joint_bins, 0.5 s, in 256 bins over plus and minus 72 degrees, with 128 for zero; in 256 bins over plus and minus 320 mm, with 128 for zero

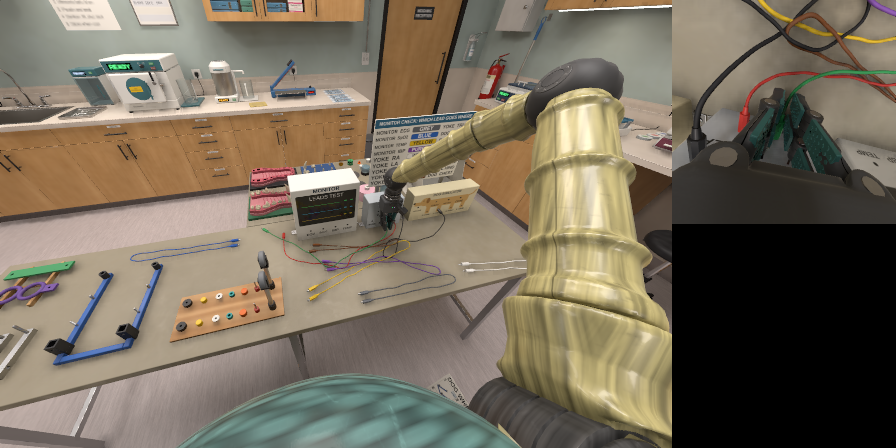R joints 125 37 15 93 -54 -43 22, 775 -440 856, 3 0 -100, 3 100 0, 11. Torso joints 660. Base. Head -16 42. Camera 128 -24 1515, 72 -21 -67, -28 -96 0

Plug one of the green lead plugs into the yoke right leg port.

127 128 129 127 129 128 127 0 128 128 128 128 128 128
